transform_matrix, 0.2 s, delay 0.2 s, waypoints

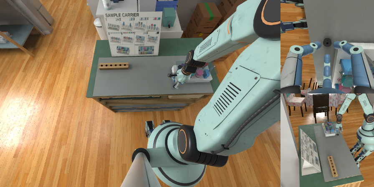R 331 -75 884, -1 -1 -100, 87 -49 -1, 35, tips 0 -25 147, 22 13 146, -22 13 147. Base. Camera 29 207 1493, 36 -2 -93, -4 -100 0
matrix: 0.489 0.872 -0.009 0.331 0.872 -0.489 -0.005 -0.075 -0.009 -0.006 -1.000 0.884; gripper: 0.035; thumb: 0.000 -0.025 0.147; index: 0.022 0.013 0.146; middle: -0.022 0.013 0.147
base: 0.000 0.000 0.000

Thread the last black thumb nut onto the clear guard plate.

matrix: 0.491 0.871 -0.005 0.331 0.871 -0.491 -0.006 -0.075 -0.008 -0.002 -1.000 0.880; gripper: 0.034; thumb: 0.000 -0.025 0.146; index: 0.021 0.012 0.146; middle: -0.023 0.013 0.146
